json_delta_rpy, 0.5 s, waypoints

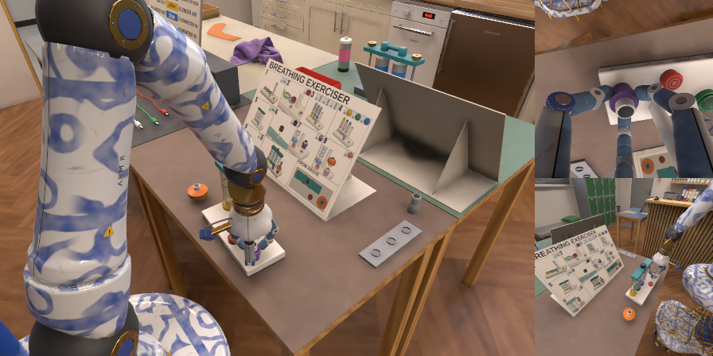R 383 145 49, 8 12 -99, 64 76 14, 30, tips 0 -23 145, 20 12 146, -19 12 145. Base. Camera 96 -310 658, 47 64 -61, 79 -61 -3

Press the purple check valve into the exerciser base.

{"arm": {"position": {"x": -0.5, "y": 1.4, "z": 1.8}, "rotation": {"roll": 0.1, "pitch": 0.0, "yaw": 0.0}, "grip": 0.10, "thumb": {"thumb_x": 0.0, "thumb_y": 13.0, "thumb_z": -5.0}, "index": {"index_x": -17.1, "index_y": -10.2, "index_z": -7.9}, "middle": {"middle_x": 15.0, "middle_y": -10.0, "middle_z": -7.0}}, "base": {"forward": 0.1, "left": 0.0, "turn_left": 0.0}}
